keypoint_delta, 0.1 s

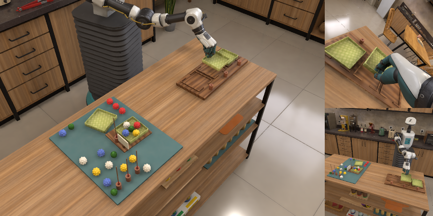R 250 991 1410, 0 100 0, 82 0 -58, 0, tips 15 40 125, 24 55 125, 6 53 125, -10 43 56, -22 42 51. Base. Camera 1095, 0 71 71, 100 0 0

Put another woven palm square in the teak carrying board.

R489508507497500503502500495t500511496i498493498m499492496r500500500l500500500 B500500500
